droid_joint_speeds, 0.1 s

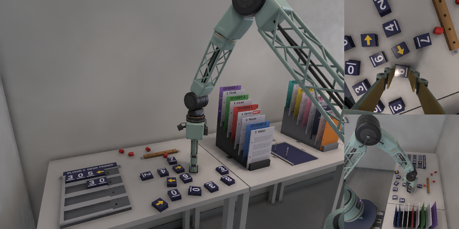R joints -3 39 114 0 27 -42, 728 33 32, 0 0 -100, 70 -71 0, 49. Torso joints 16. Base. Camera -17 749 639, 75 -58 -31, -61 -79 0

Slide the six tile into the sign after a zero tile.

[0.00, -0.05, 0.00, 0.00, 0.05, 0.00, 0.78, 0.000, 0.000, 0.000, 0.00]
